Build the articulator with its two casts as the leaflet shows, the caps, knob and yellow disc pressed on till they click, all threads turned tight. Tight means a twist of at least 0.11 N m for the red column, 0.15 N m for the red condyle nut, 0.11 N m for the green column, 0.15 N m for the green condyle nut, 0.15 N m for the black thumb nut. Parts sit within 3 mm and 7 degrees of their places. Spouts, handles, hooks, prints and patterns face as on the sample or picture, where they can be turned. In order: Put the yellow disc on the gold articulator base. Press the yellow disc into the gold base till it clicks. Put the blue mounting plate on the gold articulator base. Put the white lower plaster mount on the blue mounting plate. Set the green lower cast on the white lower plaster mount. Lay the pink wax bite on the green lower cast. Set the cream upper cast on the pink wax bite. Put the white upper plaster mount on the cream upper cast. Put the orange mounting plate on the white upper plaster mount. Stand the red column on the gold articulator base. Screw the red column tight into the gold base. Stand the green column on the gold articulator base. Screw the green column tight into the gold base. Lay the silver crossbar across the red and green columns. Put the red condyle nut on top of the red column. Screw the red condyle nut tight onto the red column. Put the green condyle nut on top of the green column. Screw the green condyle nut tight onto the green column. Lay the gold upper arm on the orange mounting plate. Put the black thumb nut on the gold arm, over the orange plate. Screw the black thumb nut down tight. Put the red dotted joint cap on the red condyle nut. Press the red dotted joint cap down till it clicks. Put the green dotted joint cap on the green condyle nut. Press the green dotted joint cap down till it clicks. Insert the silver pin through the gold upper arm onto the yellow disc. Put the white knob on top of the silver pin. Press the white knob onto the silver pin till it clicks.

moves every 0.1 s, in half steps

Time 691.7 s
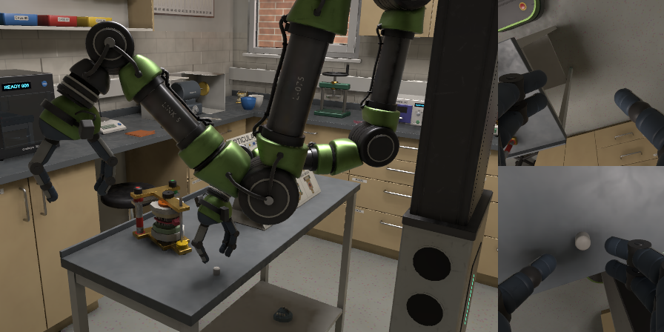C517 R481633497501600501575498566043t500469645i512529647m488529647e579567520 L428565423500600500415500447060t500539645i512462646m488462647e509566430

R502526499i500495500m500495500
R502536499t500505500i500495500m500495500
R504542500t500505500i500495500m500495500
R504540500t500505500i500495500m500495500
R504532500t500505500i500495500m500495500
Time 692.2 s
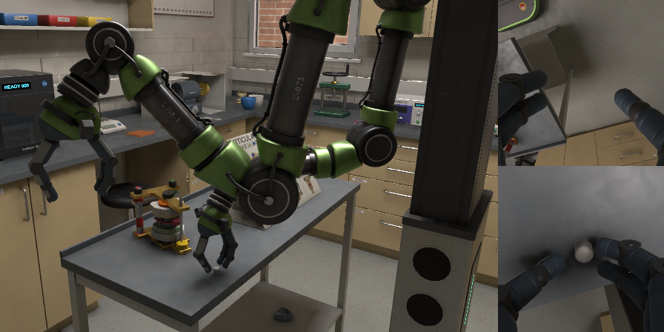C517 R481641497502600501575498566026t500478645i512521647m488521647e577567520 L428565423500600500415500447060t500539645i512462646m488462647e509566430

R503522501t500505500i500495500m500495500
R503512501t500505500i500495500m500495500
Rt500505500i500495500m500495500
Rt500505500i500495500m500495500
Rt500505500i500495500m500495500
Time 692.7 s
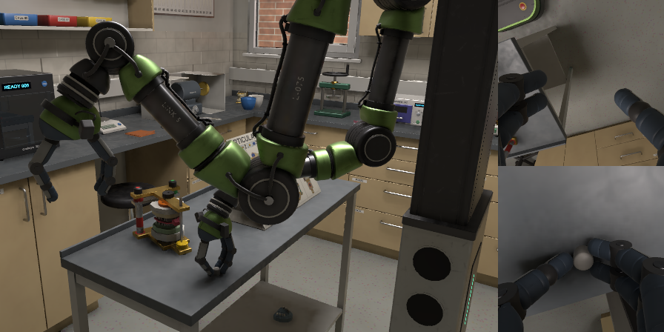C517 R481644497502600501575498566012t500485645i512514647m488514647e577567520 L428565423500600500415500447060t500539645i512462646m488462647e509566430

Rt500505500i500495500m500495500
Rt500499500i500499500m500494500
Rt500503499i500497499m500498499
Rt500506497i500496498m500496498
Rt500505498i500498499m500499499
